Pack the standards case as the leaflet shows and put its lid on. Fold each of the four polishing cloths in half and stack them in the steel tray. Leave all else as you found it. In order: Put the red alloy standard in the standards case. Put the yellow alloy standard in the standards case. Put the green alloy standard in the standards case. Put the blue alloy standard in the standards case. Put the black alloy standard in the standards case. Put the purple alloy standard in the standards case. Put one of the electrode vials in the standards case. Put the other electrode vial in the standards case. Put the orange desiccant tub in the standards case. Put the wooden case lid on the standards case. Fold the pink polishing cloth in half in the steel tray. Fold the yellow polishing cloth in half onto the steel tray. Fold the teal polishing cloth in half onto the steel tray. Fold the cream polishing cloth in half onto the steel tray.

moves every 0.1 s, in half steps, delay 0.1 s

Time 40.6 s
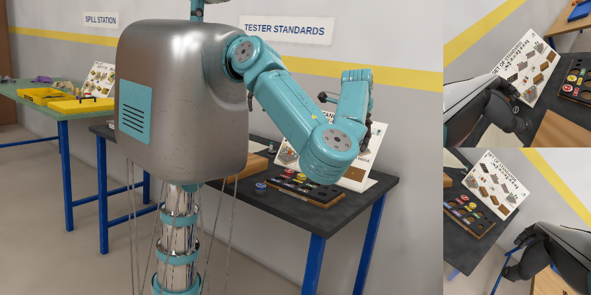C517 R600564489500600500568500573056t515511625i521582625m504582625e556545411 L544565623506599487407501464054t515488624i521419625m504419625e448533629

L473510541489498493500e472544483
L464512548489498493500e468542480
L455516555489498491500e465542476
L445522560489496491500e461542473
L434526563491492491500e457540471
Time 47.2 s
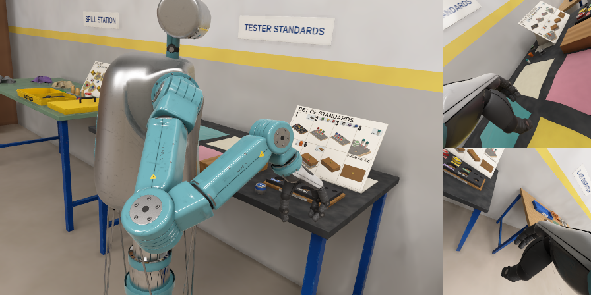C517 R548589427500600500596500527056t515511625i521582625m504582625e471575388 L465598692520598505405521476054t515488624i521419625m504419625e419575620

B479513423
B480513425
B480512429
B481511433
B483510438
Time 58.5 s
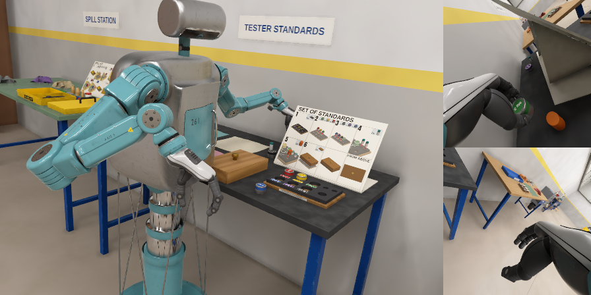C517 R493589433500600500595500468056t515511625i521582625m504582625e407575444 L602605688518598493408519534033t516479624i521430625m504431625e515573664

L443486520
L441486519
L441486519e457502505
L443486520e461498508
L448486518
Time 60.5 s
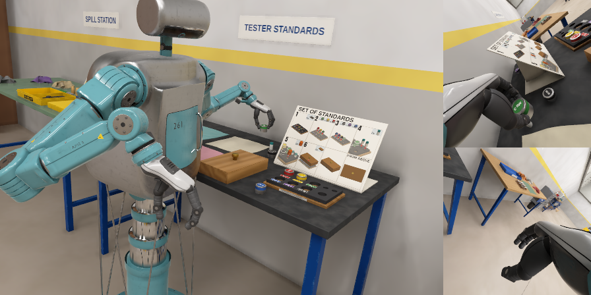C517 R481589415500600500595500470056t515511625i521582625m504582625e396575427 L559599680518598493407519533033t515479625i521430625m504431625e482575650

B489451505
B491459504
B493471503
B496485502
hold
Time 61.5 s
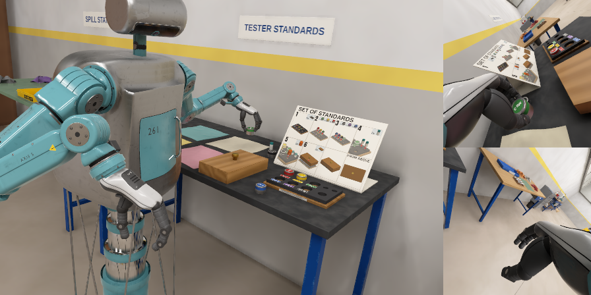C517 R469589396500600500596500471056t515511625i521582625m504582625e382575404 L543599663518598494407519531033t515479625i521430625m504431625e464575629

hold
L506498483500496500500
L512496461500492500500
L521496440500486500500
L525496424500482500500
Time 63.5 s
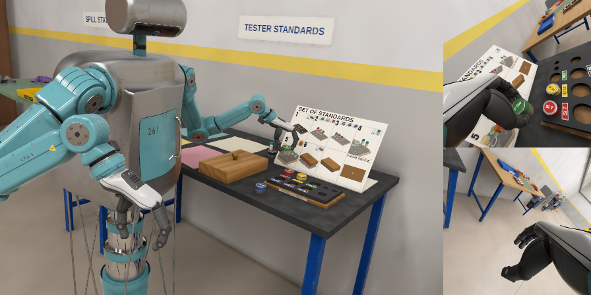C517 R469589396500600500596500471056t515511625i521582625m504582625e382575404 L577600596518598501402518496033t515479624i521430625m503431625e481591612

L554508436
L556508434
L556508434
L556508434
L554512436
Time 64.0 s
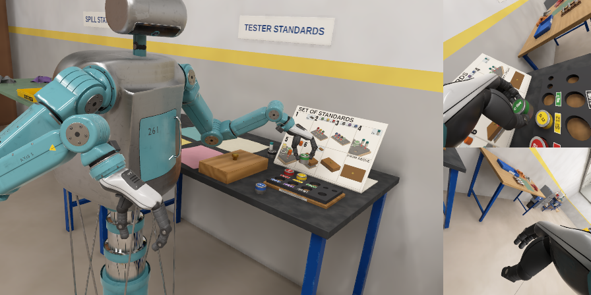C517 R469589396500600500596500471056t515511625i521582625m504582625e382575404 L592602578518598501402518496033t515479624i521430625m503431625e497591602

L545522445
L533534457
L519548476
L507556491
L502548498
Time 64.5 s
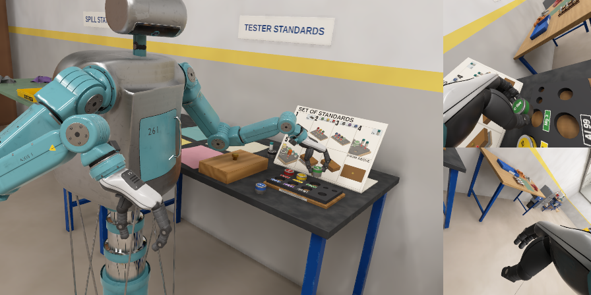C517 R469589396500600500596500471056t515511625i521582625m504582625e382575404 L602611567518598501402518496033t515479624i521430625m503431625e505591591

L500534500
L500518500
hold
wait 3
L500500502
L500502502
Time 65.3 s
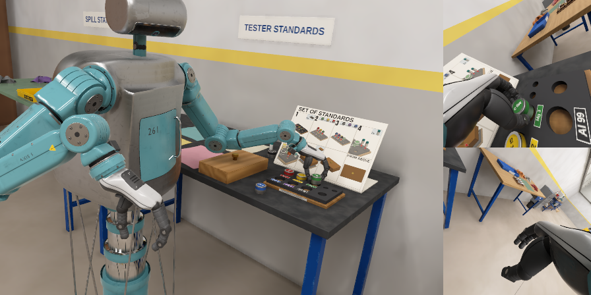C517 R469589396500600500596500471056t515511625i521582625m504582625e382575404 L602618567519598501402519496033t515479624i521430625m503431625e503593590

L500504502
L498506502
L498508502
L500508500
L500506500t501484497
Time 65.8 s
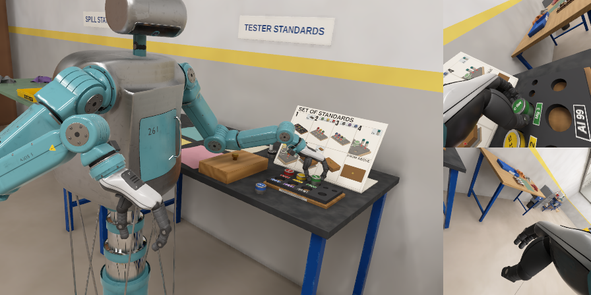C517 R469589396500600500596500471056t515511625i521582625m504582625e382575404 L602619567519598501402519496033t515478624i521430625m503431625e502593591

L500506500
L500504500
hold
hold
L500500500
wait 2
Lt500492499i500505499m500502500
Lt500501500i500501500m500501500
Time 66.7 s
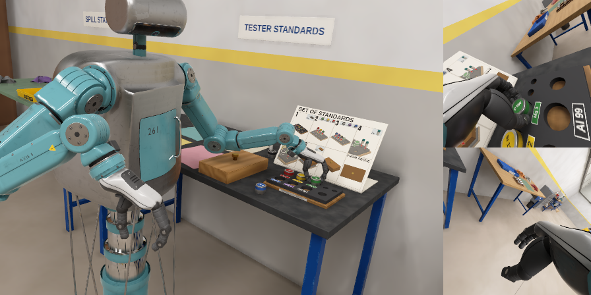C517 R469589396500600500596500471056t515511625i521582625m504582625e382575404 L602620567519598501402519496033t515479625i521430625m503431625e502594590

Li500499500m500499500
Lt500501500i500498500m500498500
Lt500502500i500498500m500497500
Lt500503500i500497500m500497500
Lt500509500i500491500m500492500
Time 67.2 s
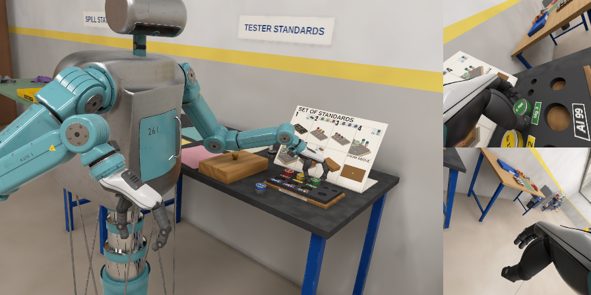C517 R469589396500600500596500471056t515511625i521582625m504582625e382575404 L602620567519598501402519496038t515480625i521427626m503428626e502594590

Lt500510500i500490500m501492500
Lt500509499i500493499
Lt500507499i500499499
Li500502500
Lt500503500
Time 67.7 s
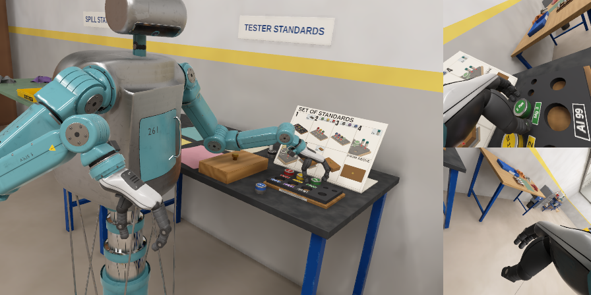C517 R469589396500600500596500471056t515511625i521582625m504582625e382575404 L602620567519598501402519496055t515490624i521419625m504419626e502594590

Lt500502500
Lt500501500
Lt500500501
hold
Lt500499501
R500494500 L500498500
R500480500e500484500 L500484500e495486491
R500464500e500466502 L502464500t500499500e496468485
R498454500e500456500 L500450500t500498500e496456485
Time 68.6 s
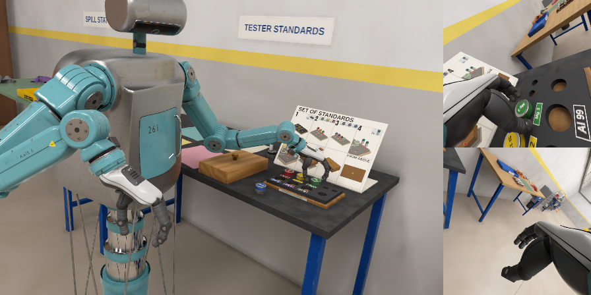C517 R469586396500600500596500471056t515511625i521582625m504582625e383574404 L602618567518598501402518496054t515489625i521420625m504419626e502593590

R498452500e500454498 L500450500e497458488
R502458500e498456498 L500458500e497460490
R502470500e498462502 L500470500e495464489
Re498480504 Le495480489
hold
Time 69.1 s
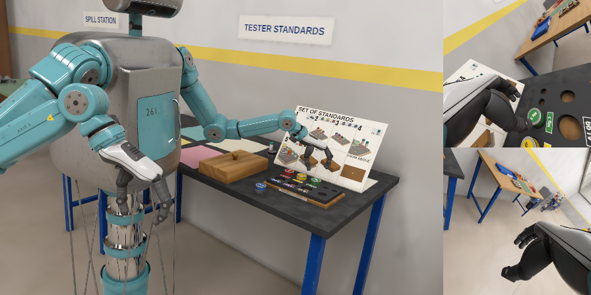C517 R469575396500600500596500471056t515511625i521582625m504582625e382562404 L602606567519598501402519496052t515487625i521420625m504419626e501581586

hold
hold
hold
R500498500 L486492496t500502500i500497500m500498500
L469486492
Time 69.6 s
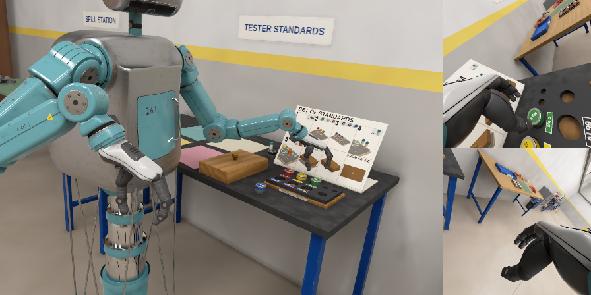C517 R469575396500600500596500471056t515511625i521582625m504582625e382562404 L601607567519598501402519496052t515487625i521420625m504419626e501581586

L447484486500498504500i500498500
L430488482499496506500
L422494479499496508500
L422498479499496510500
L422498477499498510500
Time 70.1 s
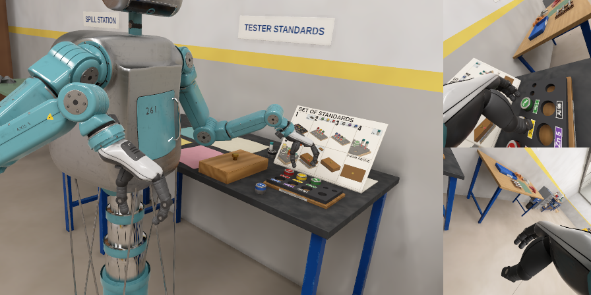C517 R469575396500600500596500471056t515511625i521582625m504582625e382562404 L584604563515599501401515493056t515489625i521417625m504418626e491585587

L420500477499498510500
L420500479499496510500
L420500479501496512500
L422500479501496512500
L422502477499496510500
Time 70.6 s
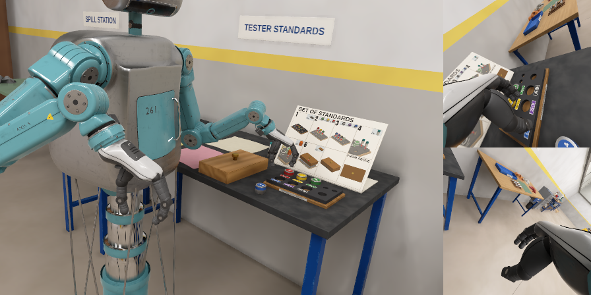C517 R469575396500600500596500471056t515511625i521582625m504582625e382562404 L563603557506600500401506490056t515489625i521417625m504418626e479590586

L430512478499498508500
L442526481499498508500
L459548485
L477566489
L491570493e467500508
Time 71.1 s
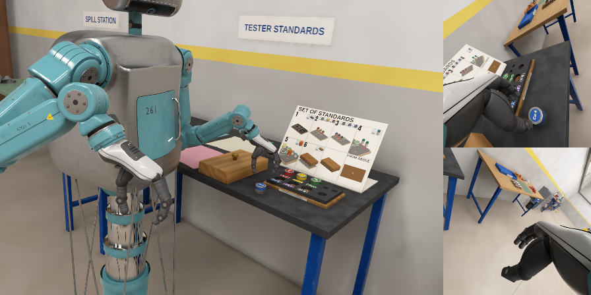C517 R469575396500600500596500471056t515511625i521582625m504582625e382562404 L547611552501600500401501488056t515489625i521417625m504418626e467592584

L496564496
L500548500
L498534500
L500516500
L500506500
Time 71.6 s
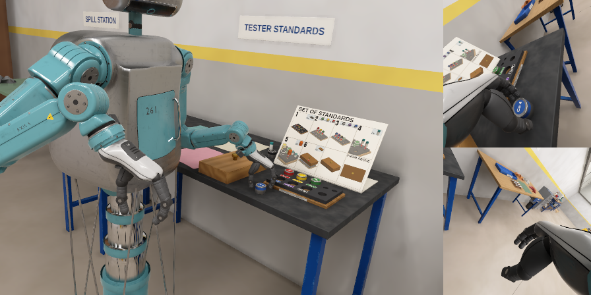C517 R469575396500600500596500471056t515511625i521582625m504582625e382562404 L546624552500600500401500488056t515489625i521417625m504418626e460592585

hold
L500500500
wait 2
Lt500496500i500505500m500506500
hold
Lt500495500i500505500
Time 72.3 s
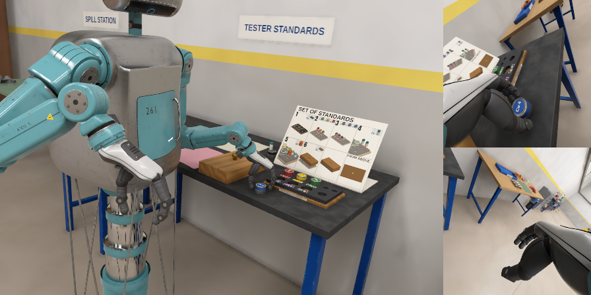C517 R469575396500600500596500471056t515511625i521582625m504582625e382562404 L547625552500600500401500488052t515487625i521420626m504420626e460592585

Lt500496500i500505500m500506500
Lt500496500i500505500m500506500
Lt500496500i500505500m500506500
Lt500495500i500505500m500506500
Lt500495500i500505500m500503500
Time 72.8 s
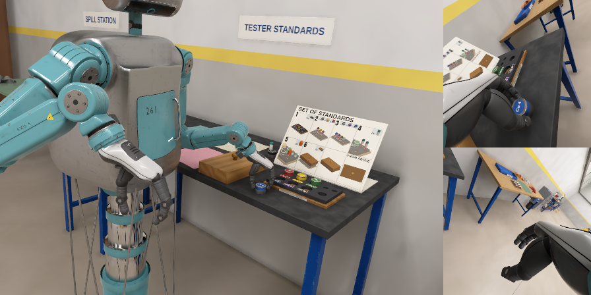C517 R469575396500600500596500471056t515511625i521582625m504582625e382562404 L547624552500600500401500488038t515481625i521427626m504429626e460592585

Lt500494500i500506500m500500499
Lt500496499i500502499m500503499
Lt500490498i500505499m500505499
Lt501488497i500507498m500506498
hold
Lt501488497i499508498m500506498
hold
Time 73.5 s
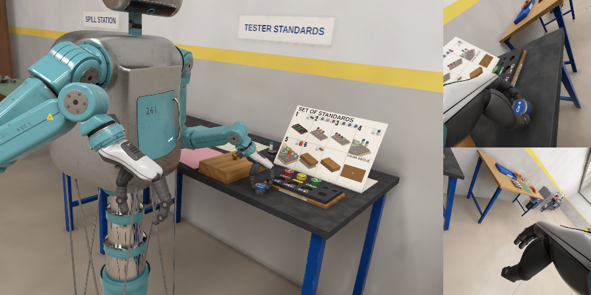C517 R469575396500600500596500471056t515511625i521582625m504582625e382562404 L547625552500600500401500488033t516479624i521430625m504431625e460592585

hold
L500484500
L500466500
L502448502
L506440505t500487498
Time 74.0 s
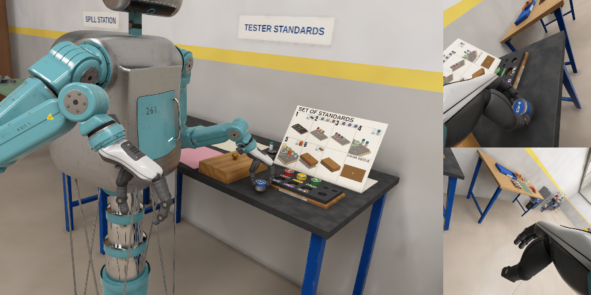C517 R469575396500600500596500471056t515511625i521582625m504582625e382562404 L546620552500600500401500488033t516479624i521430625m504431625e461592585

L518450516t500485497i500509498
L531470530t500483497i500510498m501506499
L539486543t500483496m501507498
L547494550
L550498552
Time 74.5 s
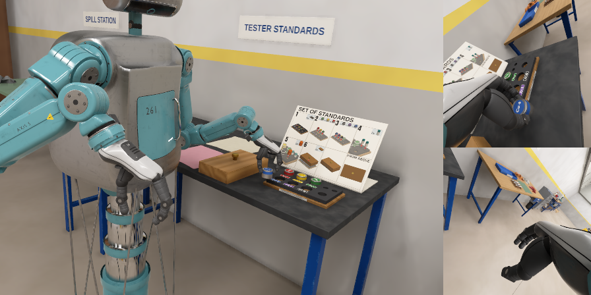C517 R469575396500600500596500471056t515511625i521582625m504582625e382562404 L554611559500600500401500488033t515478624i521430625m504431626e469591587

L550498552
L548500552
L545502549
L534512538
L521522525
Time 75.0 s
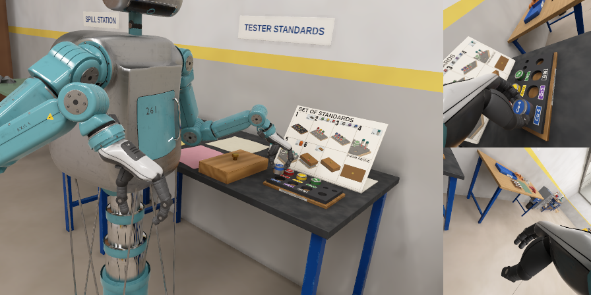C517 R469575396500600500596500471056t515511625i521582625m504582625e382562404 L566611573500600500401500488033t515478624i521430625m504431626e477588593

L511526511
L504524502
L500514498
L498504500
L498500500
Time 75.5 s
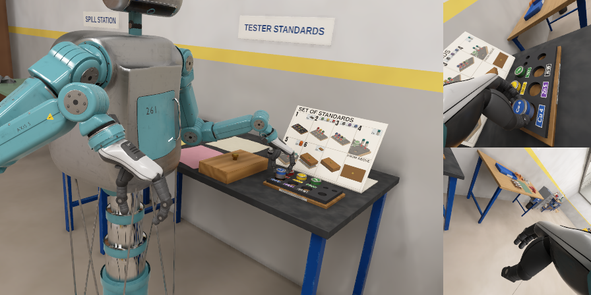C517 R469575396500600500596500471056t515511625i521582625m504582625e382562404 L569617575500600500401500488033t515478624i521430625m504431626e477588593

hold
hold
L500502498
L500504498
L500506498
L500510500
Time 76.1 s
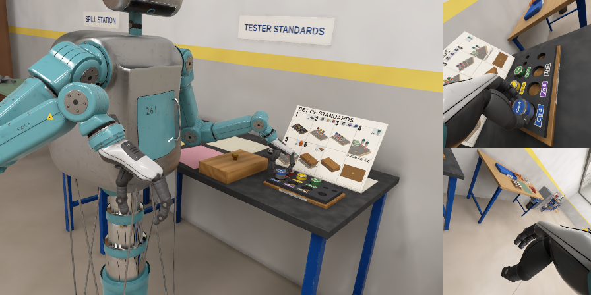C517 R469575396500600500596500471056t515511625i521582625m504582625e382562404 L568617575500600500401500488033t515478624i521430625m504431626e477588593

L500512500t502483497
L500512500
L500510500
L500508500
L500506500
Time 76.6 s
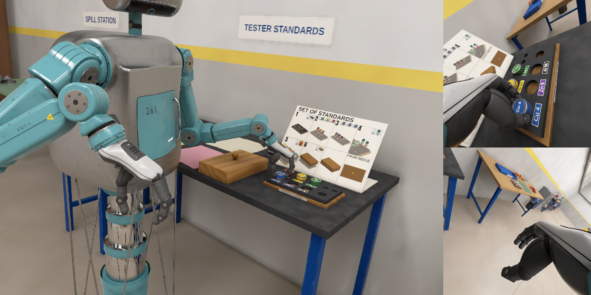C517 R469575396500600500596500471056t515511625i521582625m504582625e382562404 L569620574500600500401500488033t516478625i521430625m504431626e476588593

hold
hold
L500500500
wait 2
Lt500487497i500508498m500505498
Lt500496499i500503499m500502499
L500500500t500501500i500499500m500499500
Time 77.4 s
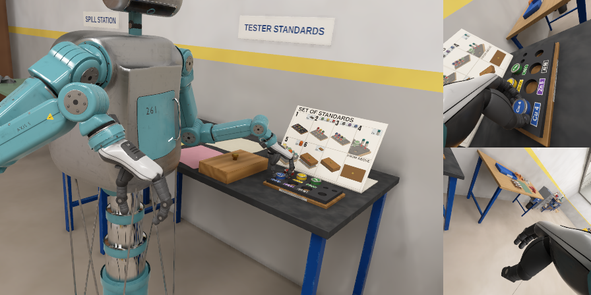C517 R469575396500600500596500471056t515511625i521582625m504582625e382562404 L569621574500600500401500488033t516478625i521430625m504431626e476588592

Lt500501500i500498500
Lt500501500i500498500m500498500
Lt500502500i500498500m500497500
Lt500505500i500495500m500493500
Lt500509500i500491500m500490500
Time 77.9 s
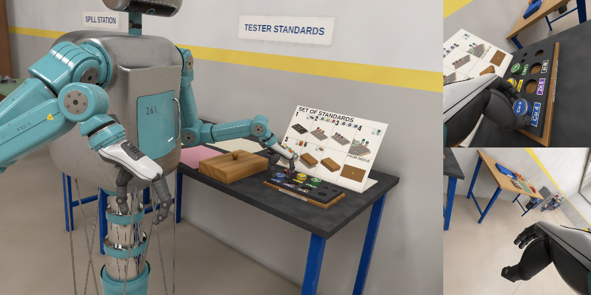C517 R469575396500600500596500471056t515511625i521582625m504582625e382562404 L569621574500600500401500488038t516481625i522428625m504429626e476588592

Lt500506500
hold
hold
hold
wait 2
L498482502t500501500i500498500m500498500
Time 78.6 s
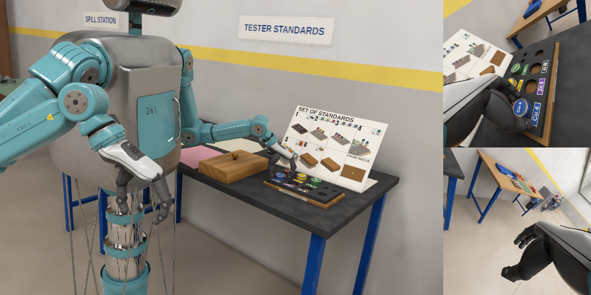C517 R469575396500600500596500471056t515511625i521582625m504582625e382562404 L569621574500600500401500488054t516488625i522419625m504419626e476588592

L498460502
L500438500
L500426504
L496432520500496500500
L491448539500492502500
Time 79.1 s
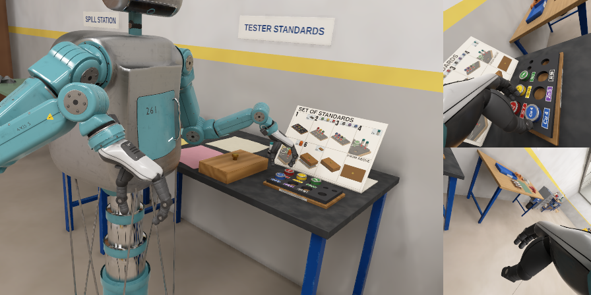C517 R469575396500600500596500471056t515511625i521582625m504582625e382562404 L568607576501600500401501488057t516489625i522417625m504417626e479587594

L485470559500490502500
L481486576500486500500
L479492582500484500500
L478492584502484500500
L478494584502484500500
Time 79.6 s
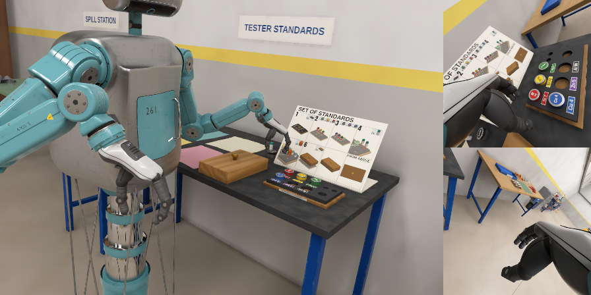C517 R469575396500600500596500471056t515511625i521582625m504582625e382562404 L563601594500600499403500476057t516489625i522417625m504417626e476585601

L478494584500484500500
L478494586500484500500
L478494584500486500500
L480494584502486500500
L480492584502484500500
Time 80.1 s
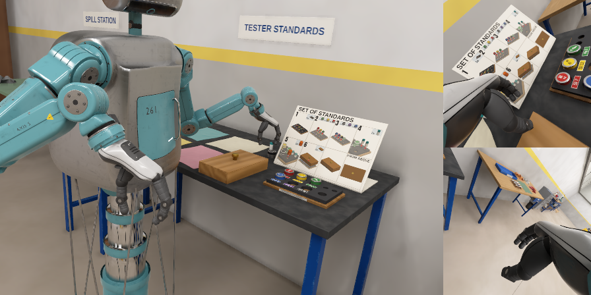C517 R469575396500600500596500471056t515511625i521582625m504582625e382562404 L557599617501600499407500463057t516489625i522417625m504417626e470583607

L480494584500484502500
L484498583500484500500
L501508577502484500500
L518518571502484500500
L535528566502484500500
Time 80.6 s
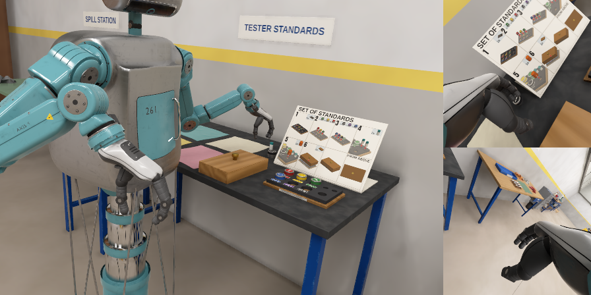C517 R469575396500600500596500471056t515511625i521582625m504582625e382562404 L555599639500600500414500449057t516489625i522417625m504417626e468580612

L543536565500484500500
L547538564500486500500
L548540560502486498500
L544546553502486498500
L537550543502490498500
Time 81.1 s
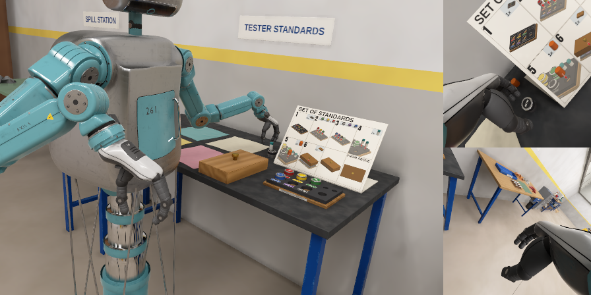C517 R469575396500600500596500471056t515511625i521582625m504582625e382562404 L566609656500600499422499438057t516489625i522417625m504417626e480575614

L527556525502494500500
L517558510
L510548503
L506534499
L504518498
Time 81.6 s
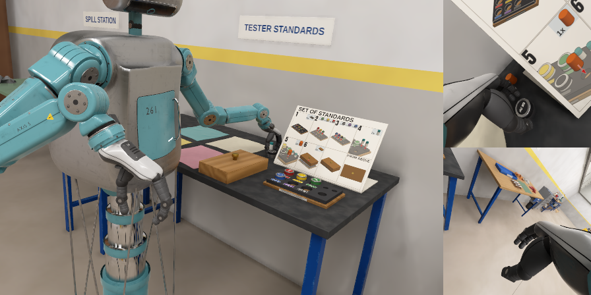C517 R469575396500600500596500471056t515511625i521582625m504582625e382562404 L572623661500600500424500434057t516489625i522417625m504417626e489573613

hold
hold
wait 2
Lt500495500i500505500m500505500
hold
Li500505500m500505500
